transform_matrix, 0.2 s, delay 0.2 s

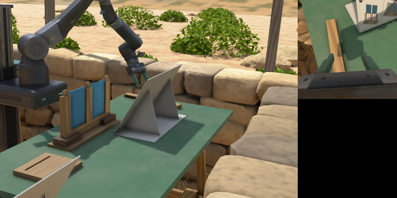R 438 450 109, 58 -19 -79, -31 -95 0, 72. Base. Camera 1304 -1474 615, -38 88 -27, 91 41 4
matrix: 0.751 -0.312 0.582 0.438 -0.244 -0.950 -0.194 0.450 0.614 0.004 -0.789 0.109; gripper: 0.072
base: 0.000 0.000 0.000

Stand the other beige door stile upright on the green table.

matrix: 0.768 -0.185 0.614 0.439 -0.144 -0.983 -0.115 0.497 0.624 0.000 -0.781 0.083
